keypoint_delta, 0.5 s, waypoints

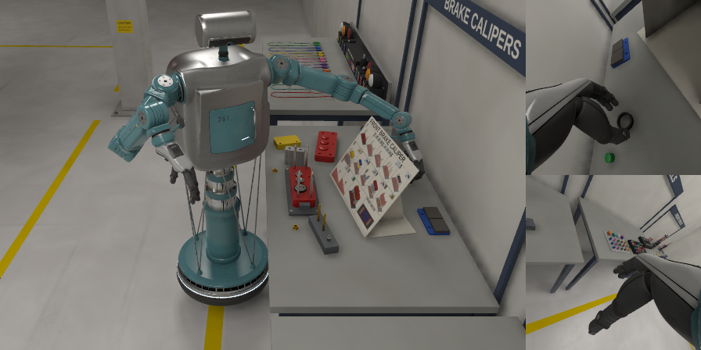R -214 757 1135, 0 100 0, 65 0 -76, 96, tips 15 -12 123, 21 106 124, 4 106 125. L 612 1037 1683, 0 100 0, -49 0 87, 51, tips 15 -14 124, 24 -80 126, 6 -80 125. Base. Camera 1074, 1 53 85, 100 -1 0

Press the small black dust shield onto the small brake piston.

Rt500500500 L501525500498500500499501501t500500500i500500500m500500500 B500500500
